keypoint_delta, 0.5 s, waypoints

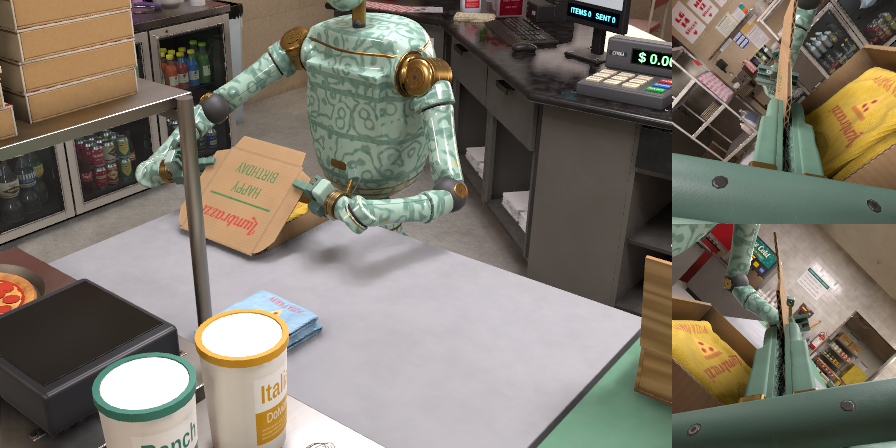R -347 819 2106, 91 -27 -32, -39 -84 -39, 4. L -103 810 1922, -70 -7 71, 34 84 42, 4. Base. Camera 1810, -1 43 90, 100 1 0

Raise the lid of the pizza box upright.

R503494504505514504505503504 L505498507501498499506504506 B500500500
